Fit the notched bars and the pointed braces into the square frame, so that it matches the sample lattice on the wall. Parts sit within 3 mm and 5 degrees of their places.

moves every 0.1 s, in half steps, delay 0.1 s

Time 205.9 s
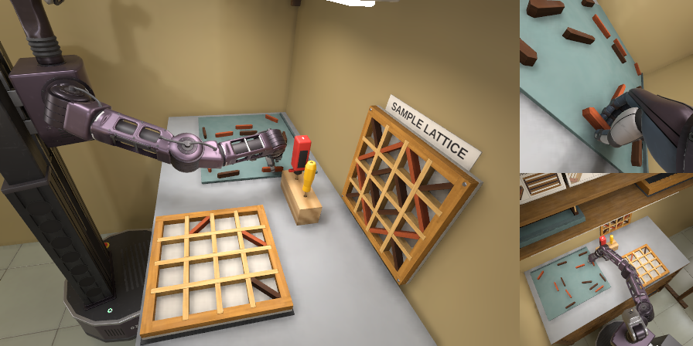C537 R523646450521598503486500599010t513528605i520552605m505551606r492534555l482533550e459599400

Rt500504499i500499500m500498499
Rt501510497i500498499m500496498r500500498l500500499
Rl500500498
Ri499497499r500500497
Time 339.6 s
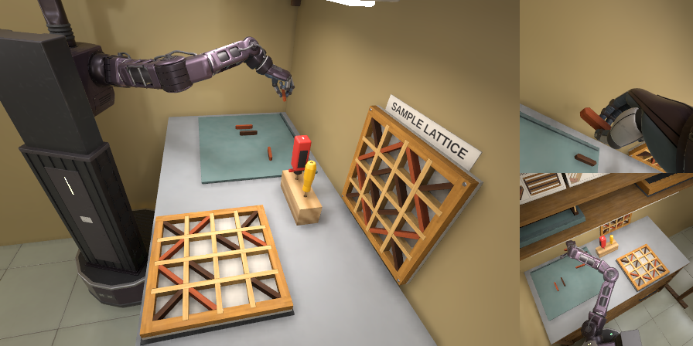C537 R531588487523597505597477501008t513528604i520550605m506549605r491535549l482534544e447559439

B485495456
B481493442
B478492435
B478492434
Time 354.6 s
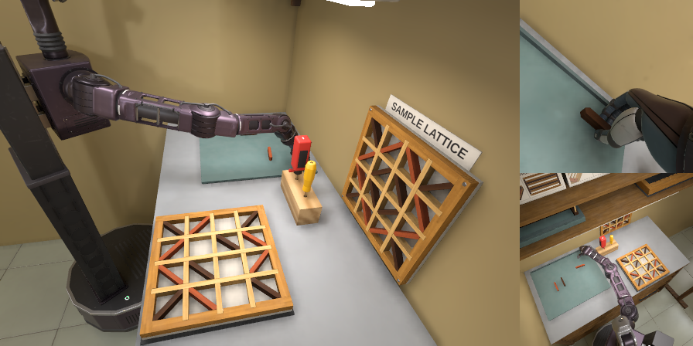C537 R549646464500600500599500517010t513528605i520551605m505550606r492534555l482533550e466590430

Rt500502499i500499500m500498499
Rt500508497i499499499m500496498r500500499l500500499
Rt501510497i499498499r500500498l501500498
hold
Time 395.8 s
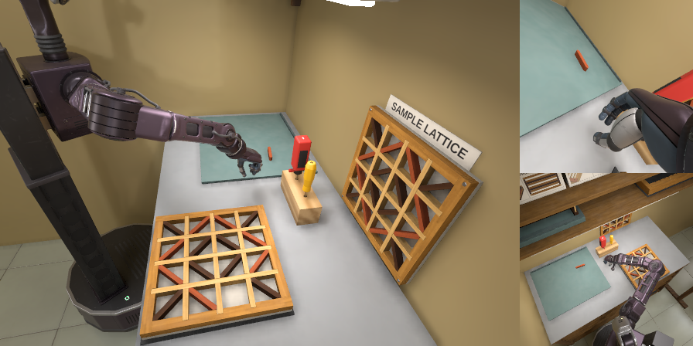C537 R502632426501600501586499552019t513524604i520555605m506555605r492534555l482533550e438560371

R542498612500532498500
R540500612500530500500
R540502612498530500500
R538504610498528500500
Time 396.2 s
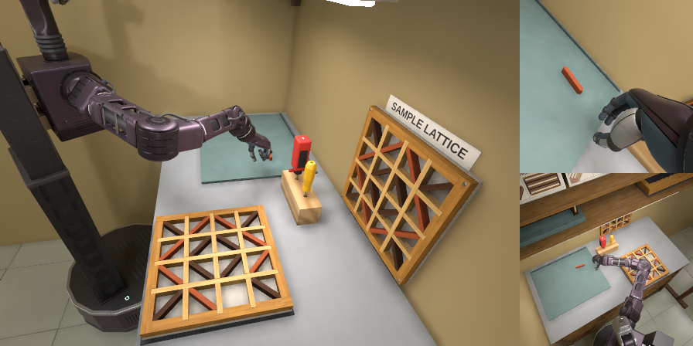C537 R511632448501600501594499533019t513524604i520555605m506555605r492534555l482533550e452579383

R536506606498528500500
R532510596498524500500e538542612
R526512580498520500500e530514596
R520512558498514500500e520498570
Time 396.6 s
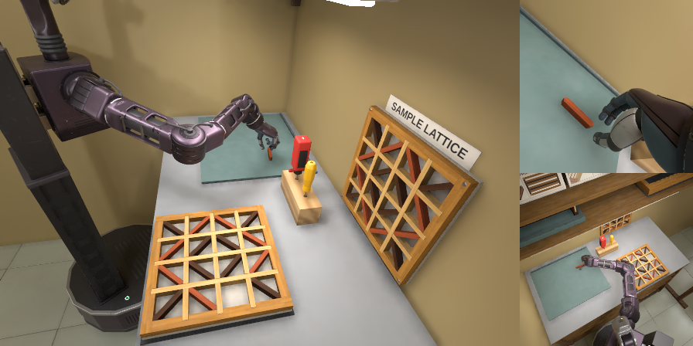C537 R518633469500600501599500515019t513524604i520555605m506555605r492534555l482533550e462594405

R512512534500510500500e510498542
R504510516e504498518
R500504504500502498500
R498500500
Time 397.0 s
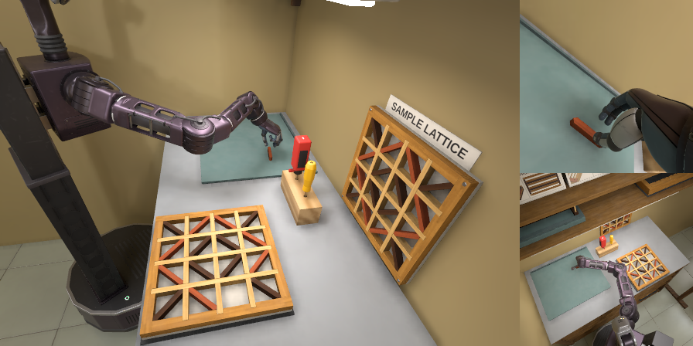C537 R522636477500600500600500507019t513524604i520555605m506555605r492534555l482533550e464594415

hold
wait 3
R496498498
hold
hold
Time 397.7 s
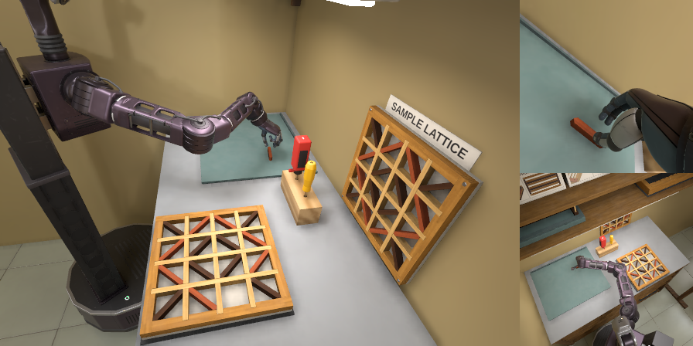C537 R522636477500600500600500507019t513524604i520555605m506555605r492534555l482533550e464594415

hold
R498510500
R498524500
R498534500
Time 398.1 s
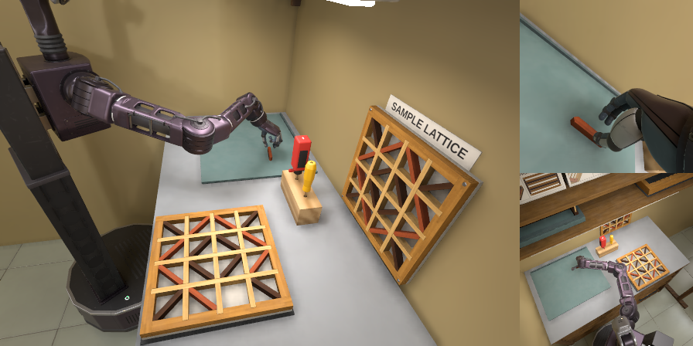C537 R522636477500600500600500507019t513524604i520555605m506555605r492534555l482533550e464594415

R498536500
R498532500
R498526500
R498518500500500500500
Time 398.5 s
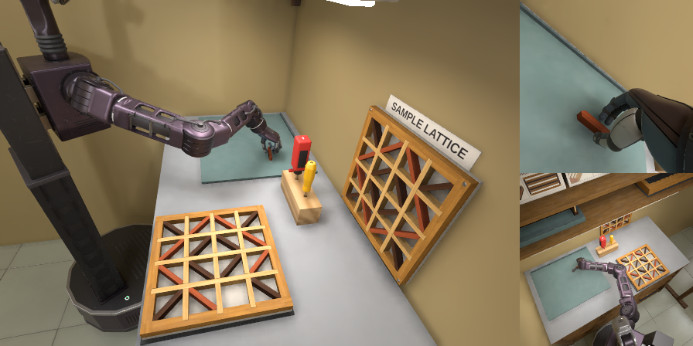C537 R522644477500600500600500507019t513524604i520555605m506555605r492534555l482533550e464596416

R498512500
hold
hold
hold
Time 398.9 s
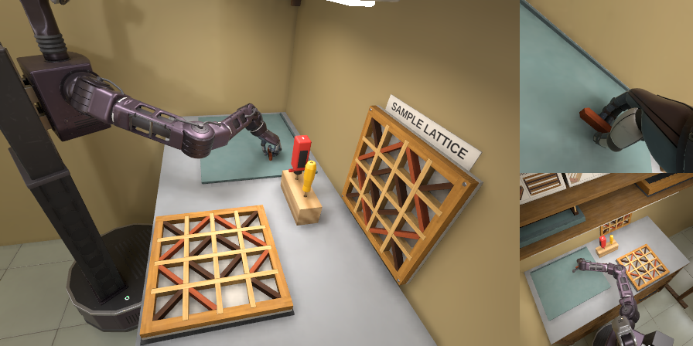C537 R522646477500600500600500507019t513524604i520555605m506555605r492534555l482533550e463598416

Rt500505500i500496500m500495500
hold
Rt500505500i500496500m500494500
Rt500505500i500496500m500494500
Rt500499500i500496501m500499500
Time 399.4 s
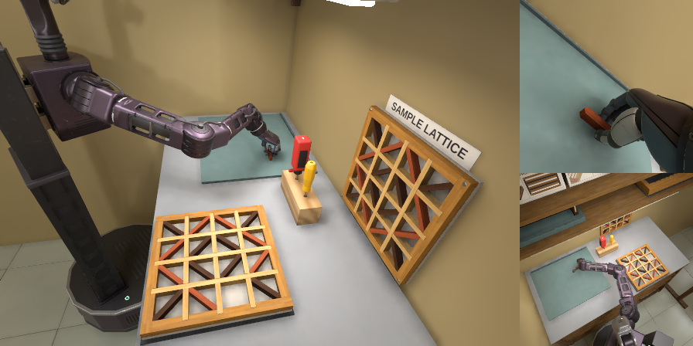C537 R522646477500600500600500507010t513528605i520551605m506550606r492534555l482533550e463598416

Rt500502499i499500500m499498499
Rt500507498i499499499m499496498r500500499l500500499
Rt501511497i499498498m500495498r500500497l501500498
Rt501509497
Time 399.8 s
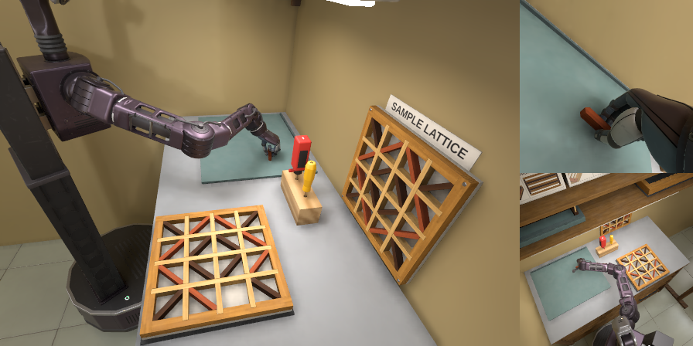C537 R522646477500600500600500507009t513528605i520550605m505549606r492534555l482533549e463598416

Rt500508498i500496499l501500498
Rr500500498l500500498
Rr500500498l500500498
R496496502
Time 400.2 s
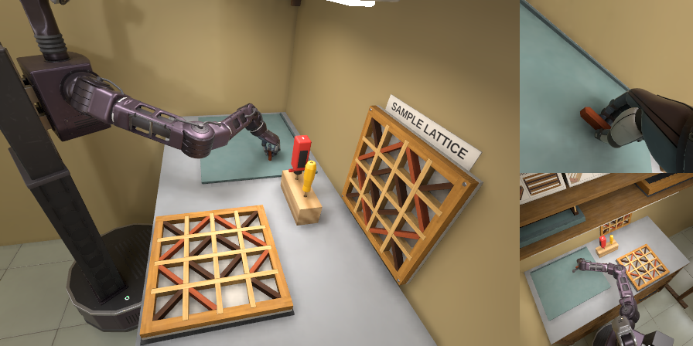C537 R522646477500600500600500507008t513529605i520550605m506549606r492534552l483533547e463598416

R496486500i499497499r500500498l500501498
R498470500
R498452492
R494440478500502500500
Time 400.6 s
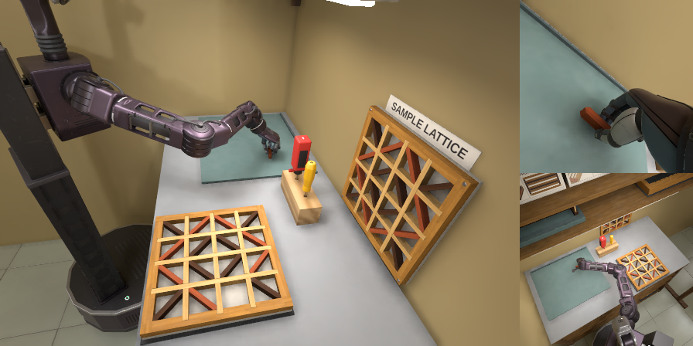C537 R521643477500600500600500507008t513529605i520550605m506549606r492534549l482534545e464597415

R488440448500506498500r499501499l500501499
R484450418502510496500
R480466398502514496500
R478476390502514496500
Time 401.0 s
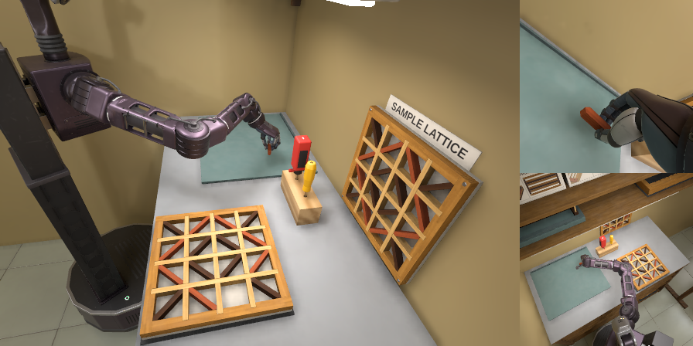C537 R520632465502600501600498502008t513529605i520550605m506549606r491534549l482535544e463592406

R478486390500514496500
R478490390500514494500
R478494390500516496500
R478496390500514496500
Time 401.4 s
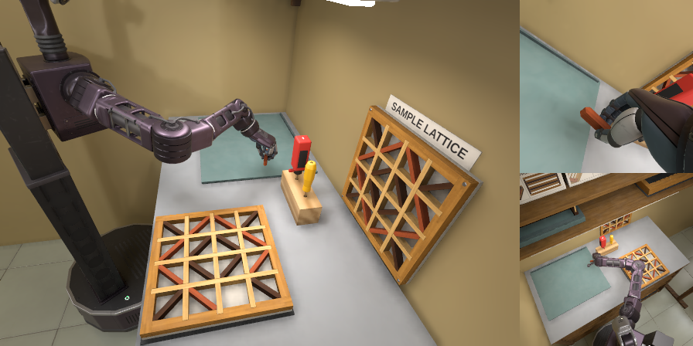C537 R516630443506600501600494493008t513529605i520550605m506549606r491535548l482535544e455583388

R480498388500514496500
R478498388500514494500e444436444
R478498390500516494500e442444450
R478498390500516496500
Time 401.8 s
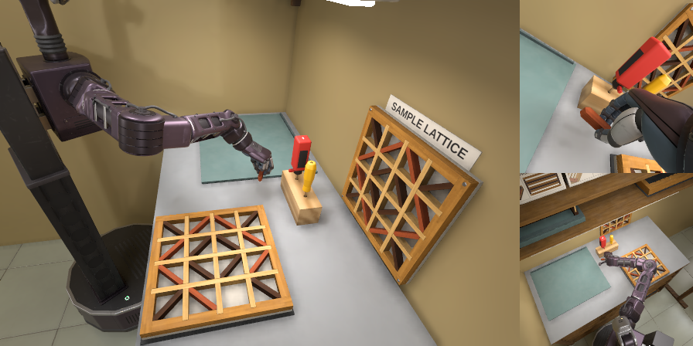C537 R512630421510600501598490483008t513529605i520550605m506549606r491535548l482535544e445570375

R480500390500514496500
R480500392500514496500
R480498392500514494500
R480498390498514494500
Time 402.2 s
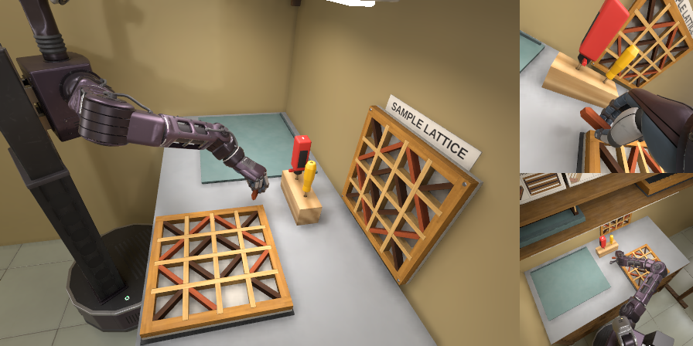C537 R508630399513599500595487473008t513529605i520550605m506549606r491535548l482535544e433560367

R480498390498514496500
R480500392498516496500
R480500392498516494500
R480500392498514494500
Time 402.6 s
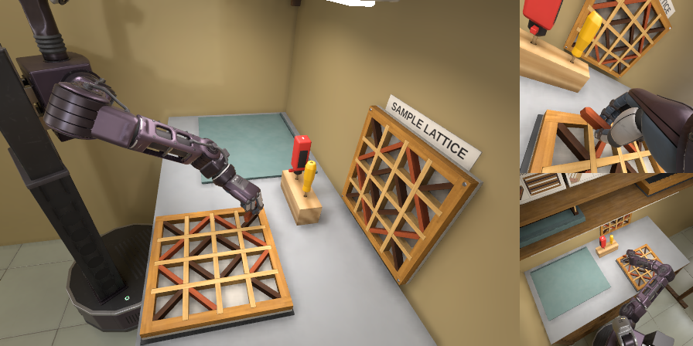C537 R504630377517599498592484463008t513529605i520550605m506549606r491535548l482535544e424554363

R480500392498514494500
R478500392498514496500
R480502392498514496500
R480506392498516494500
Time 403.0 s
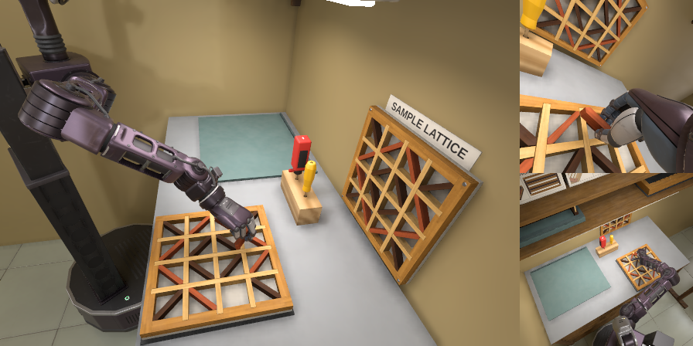C537 R500630355520598495587480455008t513529605i520550605m506549606r491535548l482535544e417553361

R482510398498514494500
R482516404498514496500
R486522422498510496500
R490528444498508496500
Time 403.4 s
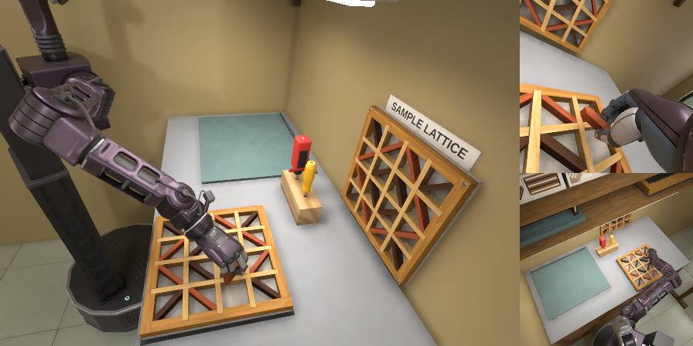C537 R497633334522597493582477447008t513529605i520550605m506549606r491535548l482535544e413556359

R494528472
R498522492
R500512502
hold
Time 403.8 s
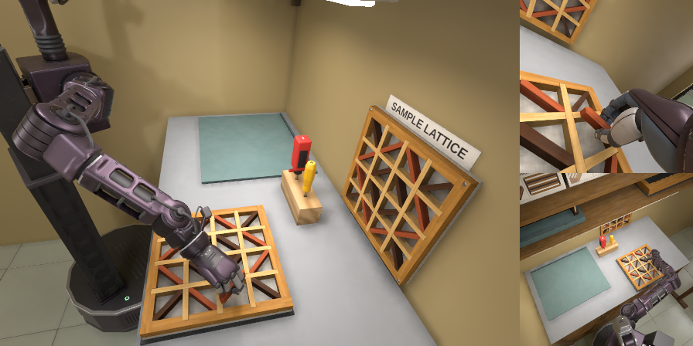C537 R496638328524597492580476446008t513529605i520550605m506549606r491535548l482535544e413562357

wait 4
R500498506
hold
hold
hold
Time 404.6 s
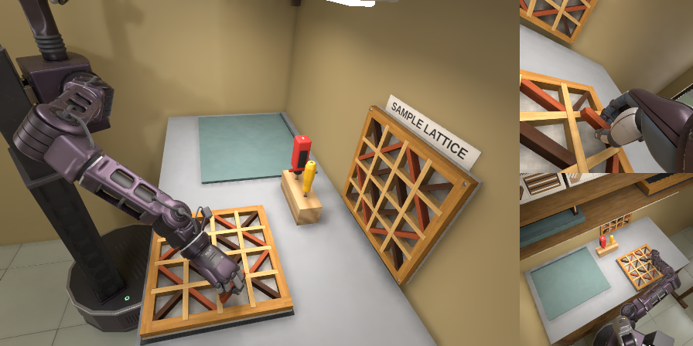C537 R496638328524597491580476445008t513529605i520550605m506549606r491535548l482535544e413562357

R500502502
R502506502498498500500
R504510504498496500500
R504512502498494500500
R502510502498494500500
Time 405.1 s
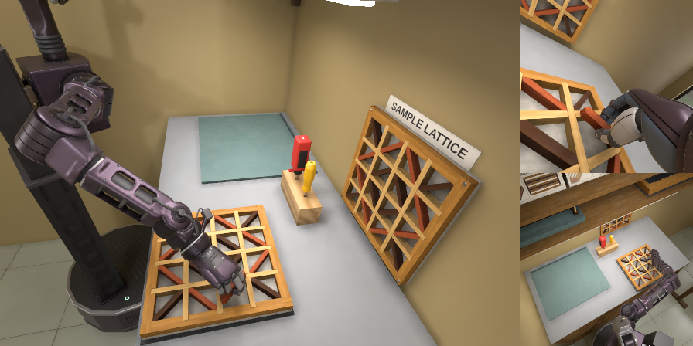C537 R496639328524597491581475447008t513529605i520550605m506549606r491535548l482535544e413564357

R500508502
R500506504
R498504500
R498502498496500502500
